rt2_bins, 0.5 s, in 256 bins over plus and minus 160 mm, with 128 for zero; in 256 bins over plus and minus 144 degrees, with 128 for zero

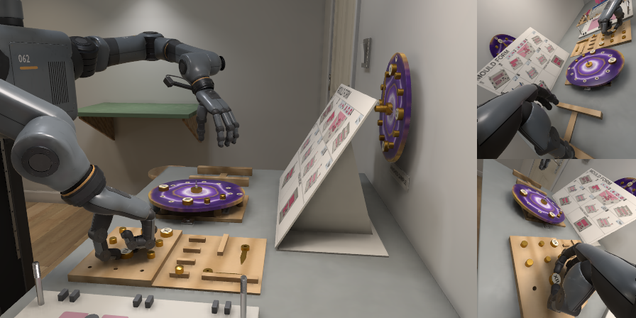R 485 -335 1, 0 0 -100, 73 68 0, 9, tips 17 27 108, 25 62 109, 6 44 75, -13 40 67. L 507 156 101, 0 0 -100, -80 60 0, 82, tips 17 3 124, 28 -96 124, 6 -96 125, -17 -96 121. Base. Camera 765 -876 313, -17 95 -25, 98 18 0

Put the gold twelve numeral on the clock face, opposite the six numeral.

0 128 128 129 128 128 128 255 130 140 123 127 119 122 128 128 124 128 128 124 128 128 128 128 128 128 37 128 128 128 128 128 128 128 128 128 128 128 128 128 128 128
